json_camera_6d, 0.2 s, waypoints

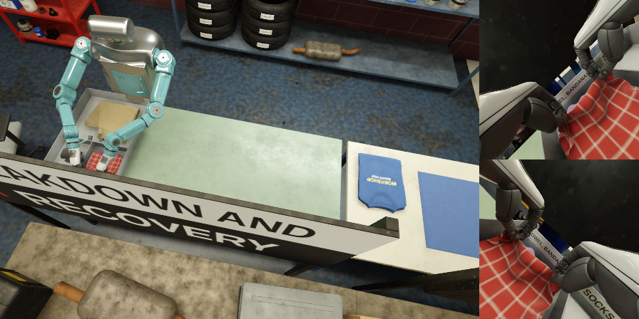R -890 55 1606, 3 64 77, 3 77 -64, 0, tips 17 46 122, 21 58 126, 3 52 123. L -766 78 1602, -20 59 78, 34 -71 62, 0, tips 18 -46 122, 21 -59 126, 4 -49 122. Base. Camera 1585, 5 -46 -89
{"right": {"position": [-0.890, 0.055, 1.606], "rotation": [0.999, -0.043, -0.005, 0.030, 0.769, -0.638], "gripper": 0.000, "thumb": [0.017, 0.046, 0.122], "index": [0.021, 0.058, 0.126], "middle": [0.003, 0.052, 0.123]}, "left": {"position": [-0.766, 0.078, 1.602], "rotation": [-0.919, -0.389, 0.062, 0.341, -0.707, 0.620], "gripper": 0.000, "thumb": [0.018, -0.046, 0.122], "index": [0.021, -0.059, 0.126], "middle": [0.004, -0.049, 0.122]}, "base": [0.000, 0.000, 0.000]}

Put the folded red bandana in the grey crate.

{"right": {"position": [-0.892, 0.074, 1.611], "rotation": [0.999, -0.046, -0.006, 0.031, 0.752, -0.658], "gripper": 0.000, "thumb": [0.019, 0.072, 0.107], "index": [0.019, 0.032, 0.113], "middle": [0.005, 0.046, 0.120]}, "left": {"position": [-0.768, 0.097, 1.607], "rotation": [-0.919, -0.389, 0.065, 0.336, -0.686, 0.645], "gripper": 0.000, "thumb": [0.020, -0.073, 0.107], "index": [0.020, -0.034, 0.114], "middle": [0.005, -0.046, 0.120]}, "base": [0.000, 0.000, 0.000]}
